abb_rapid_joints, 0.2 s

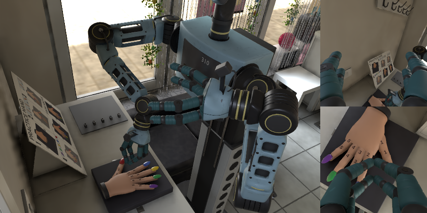R joints 91 19 -120 121 -134 62 2, 378 6 981, 38 19 -91, 44 -90 0, 0, tips 19 -6 130, 19 7 130, -19 6 130, -19 -7 130. L joints 39 33 28 129 -86 90 -86, 411 231 1452, 61 -79 -10, -78 -62 11, 112, tips 19 66 131, 19 -66 131, -19 -66 131, -19 66 131. Torso joints 841. Base. Camera 695 618 1804, -44 -63 -63, -85 53 6
T_ROB_R: MoveAbsJ [91.1,19.5,-120.1,121.5,-133.6,62.3,2.0], vmax, fine, tool0;
T_ROB_R: g_MoveTo 0.0;
T_ROB_R: Set_thumb [18.6,-5.7,130.3];
T_ROB_R: Set_index [18.6,7.4,130.2];
T_ROB_R: Set_middle [-18.6,5.8,129.8];
T_ROB_R: Set_ring [-18.6,-7.3,130.4];
T_ROB_L: MoveAbsJ [38.6,33.5,27.9,129.2,-85.5,90.5,-86.0], vmax, fine, tool0;
T_ROB_L: g_MoveTo 111.7;
T_ROB_L: Set_thumb [18.6,66.1,131.0];
T_ROB_L: Set_index [18.6,-66.2,131.0];
T_ROB_L: Set_middle [-18.6,-66.2,131.0];
T_ROB_L: Set_ring [-18.6,66.2,131.0];
Set_torso [840.9];
Set_base [0.0,0.0,0.0];

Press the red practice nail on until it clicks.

T_ROB_R: MoveAbsJ [94.8,24.5,-123.4,120.2,-130.9,51.3,-13.9], vmax, fine, tool0;
T_ROB_R: g_MoveTo 0.3;
T_ROB_R: Set_thumb [18.6,-3.1,129.3];
T_ROB_R: Set_index [18.6,3.4,129.3];
T_ROB_R: Set_middle [-18.6,2.1,128.8];
T_ROB_R: Set_ring [-18.6,-2.4,129.2];
T_ROB_L: MoveAbsJ [38.5,33.5,28.0,129.3,-85.5,90.5,-86.0], vmax, fine, tool0;
Set_base [0.1,-0.1,0.0];
